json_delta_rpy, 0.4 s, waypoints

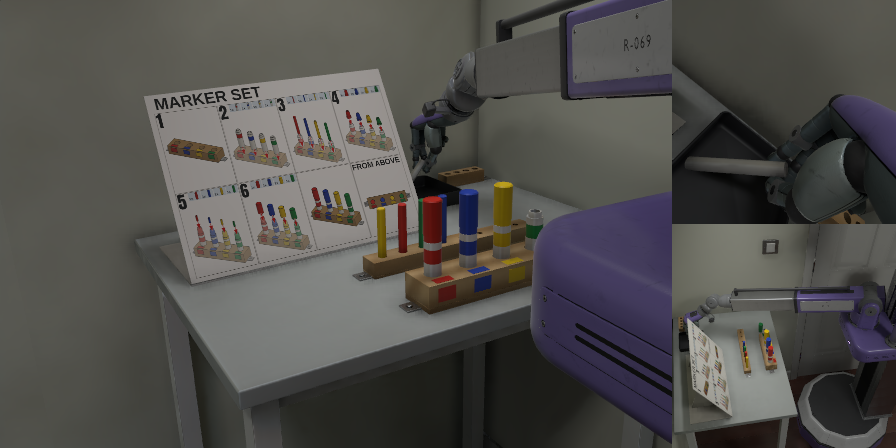R 925 -190 70, 14 1 -99, 99 7 14, 2, tips 15 40 121, 24 62 123, 6 51 122, -8 29 70, -17 31 63. Base. Camera -226 501 425, 87 -37 -33, -41 -91 -5

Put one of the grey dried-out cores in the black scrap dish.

{"arm": {"position": {"x": 6.6, "y": -22.6, "z": -39.9}, "rotation": {"roll": -0.1, "pitch": -0.1, "yaw": -0.1}, "grip": 0.00, "thumb": {"thumb_x": 0.5, "thumb_y": 2.5, "thumb_z": -0.8}, "index": {"index_x": -0.2, "index_y": -1.3, "index_z": -0.2}, "middle": {"middle_x": 0.0, "middle_y": -0.4, "middle_z": -0.3}, "ring": {"ring_x": -0.5, "ring_y": 0.1, "ring_z": -1.3}, "little": {"little_x": 1.1, "little_y": 0.2, "little_z": 0.6}}}
